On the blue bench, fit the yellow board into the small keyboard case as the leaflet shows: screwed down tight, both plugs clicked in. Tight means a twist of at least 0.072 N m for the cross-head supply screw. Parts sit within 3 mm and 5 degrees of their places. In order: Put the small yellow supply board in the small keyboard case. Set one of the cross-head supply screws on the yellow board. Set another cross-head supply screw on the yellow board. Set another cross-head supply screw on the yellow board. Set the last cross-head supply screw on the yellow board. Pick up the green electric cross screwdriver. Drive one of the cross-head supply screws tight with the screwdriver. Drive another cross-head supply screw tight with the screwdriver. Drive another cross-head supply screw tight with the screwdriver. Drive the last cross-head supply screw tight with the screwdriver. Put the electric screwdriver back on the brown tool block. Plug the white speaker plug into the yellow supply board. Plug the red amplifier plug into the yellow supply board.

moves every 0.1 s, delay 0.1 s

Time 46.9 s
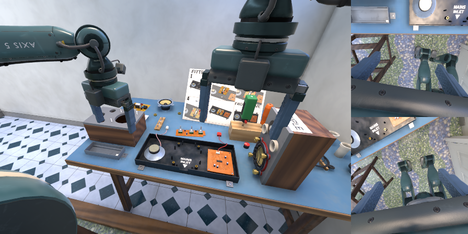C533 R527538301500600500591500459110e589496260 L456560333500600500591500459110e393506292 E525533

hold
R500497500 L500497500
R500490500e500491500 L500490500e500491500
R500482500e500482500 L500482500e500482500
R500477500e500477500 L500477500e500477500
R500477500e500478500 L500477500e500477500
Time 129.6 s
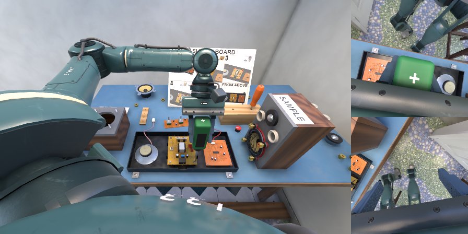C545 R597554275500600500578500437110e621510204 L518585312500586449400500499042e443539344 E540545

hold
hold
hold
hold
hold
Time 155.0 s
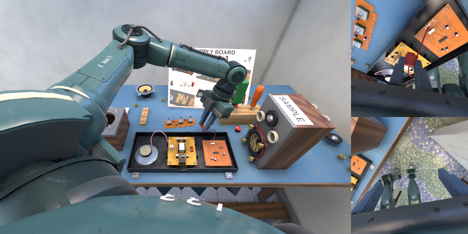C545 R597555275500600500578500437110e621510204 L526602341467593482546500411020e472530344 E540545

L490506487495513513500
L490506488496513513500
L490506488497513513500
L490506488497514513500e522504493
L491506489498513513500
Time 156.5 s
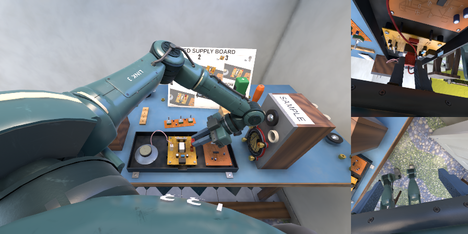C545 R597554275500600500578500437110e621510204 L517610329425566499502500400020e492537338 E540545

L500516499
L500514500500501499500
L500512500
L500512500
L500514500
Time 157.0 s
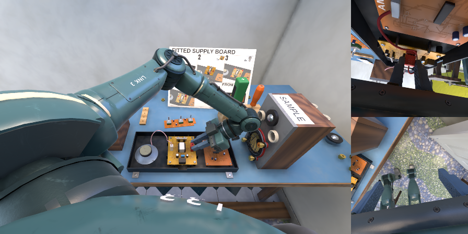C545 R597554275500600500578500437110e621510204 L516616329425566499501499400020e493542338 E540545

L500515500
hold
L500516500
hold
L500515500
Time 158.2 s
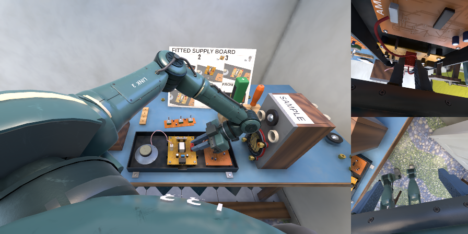C545 R597554275500600500578500437110e621510204 L516617329424565499501500400020e494543337 E540545

Le501494500
hold
hold
L501500500500500500511
hold
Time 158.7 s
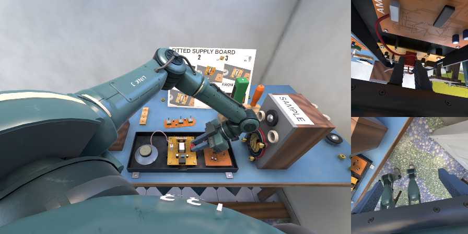C545 R597554275500600500578500437110e621510204 L516617329426567499501499400020e494542337 E540545

L500501500
hold
hold
hold
L502487500
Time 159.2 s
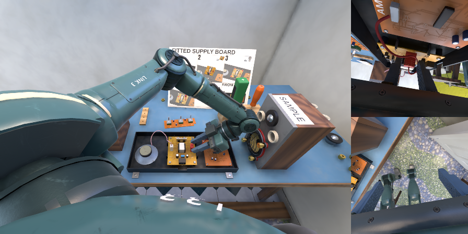C545 R597554275500600500578500437110e621510204 L516617329426567499501499400031e494542337 E540545

L504473500
Re500501500 L505459500e500469501
L504452500e500461499
L502448500e499457497
L500451500e496460496
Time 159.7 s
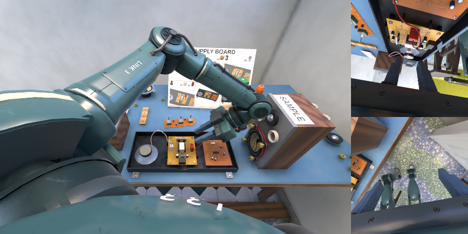C545 R597554275500600500578500437110e621510204 L518599329426567499500499400031e493530338 E540545

L500460500e495472497
L501472500500499501500e498480496
L500486500e500489497
L500495500e501495498
hold
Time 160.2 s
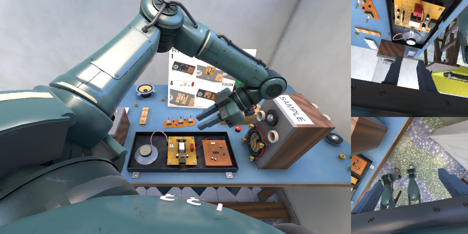C545 R597554275500600500578500437110e621510204 L518583329425567499501499400031e491516336 E540545

hold
hold
hold
hold
hold
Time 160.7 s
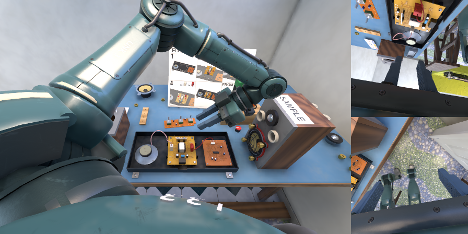C545 R597554275500600500578500437110e621510204 L518583329425566499501499400031e491516336 E540545

hold
hold
hold
hold
hold
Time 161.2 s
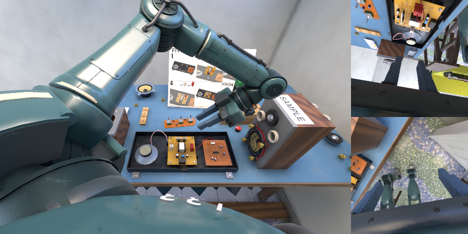C545 R597554275500600500578500437110e621510204 L518583329425566499501499400031e491516336 E540545

done
